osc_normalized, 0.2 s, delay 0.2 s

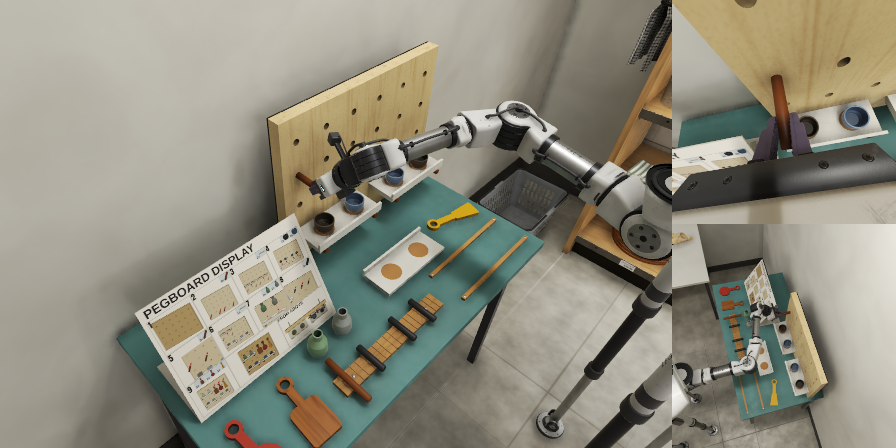R 946 117 1044, 67 -20 -71, -29 -96 0, 17. Base. Camera 481 894 1801, 34 -63 -70, -88 -48 1

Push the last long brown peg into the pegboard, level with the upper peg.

[-0.008, 0.002, 0.010, 0.000, 0.000, 0.000, 0.42, 0.000, 0.000, 0.000]
